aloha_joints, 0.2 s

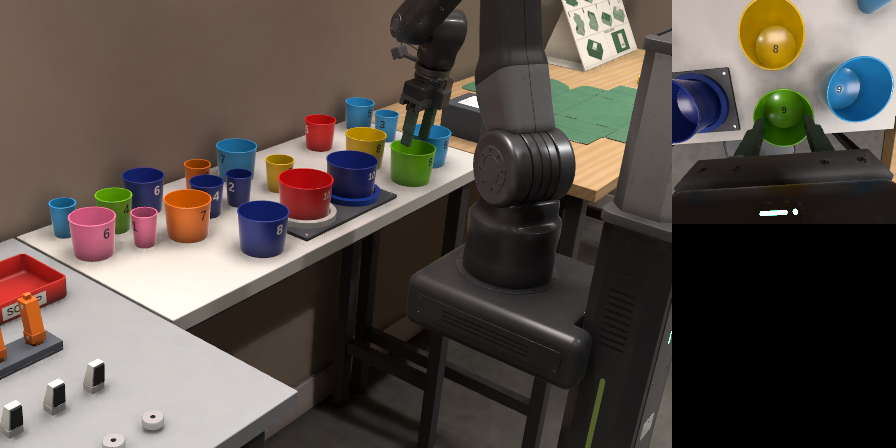R joints 27 28 104 7 40 -33, 406 -235 894, 15 0 -99, 1 -100 0, 53. Torso joints 414. Base. Camera -489 1200 1478, 54 -72 -42, -78 -62 6
[0.480, 0.482, 1.821, 0.115, 0.706, -0.567, 0.49, 0.414, 0.000, 0.000, 0.000]

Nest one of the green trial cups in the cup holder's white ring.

[0.477, 0.501, 1.827, 0.116, 0.681, -0.568, 0.49, 0.414, 0.000, 0.000, -0.001]
